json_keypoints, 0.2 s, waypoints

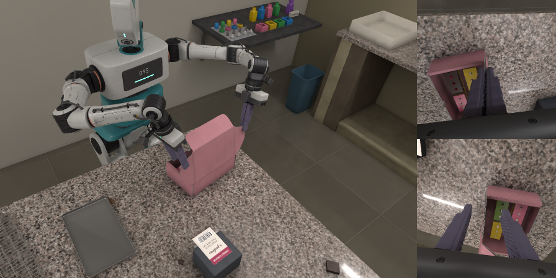R 576 -168 221, 13 27 -95, -99 4 -13, 50. L 583 168 194, 13 -28 -95, 99 0 13, 2. Base. Camera 1174 -690 1044, -50 55 -67, 70 71 6
{"right": {"points": [560.4, -201.4, 335.3, 610.8, -169.8, 225.4, 541.4, -167.1, 216.6]}, "left": {"points": [568.2, 201.2, 308.2, 594.2, 168.0, 195.3, 572.4, 168.0, 192.4]}, "base": [0.0, 0.0, 0.000]}

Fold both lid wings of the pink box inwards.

{"right": {"points": [563.3, -195.0, 314.4, 601.3, -162.8, 202.8, 556.6, -161.2, 197.2]}, "left": {"points": [568.4, 201.2, 307.7, 593.1, 167.7, 194.7, 573.3, 167.9, 192.1]}, "base": [-0.1, 0.0, 0.000]}
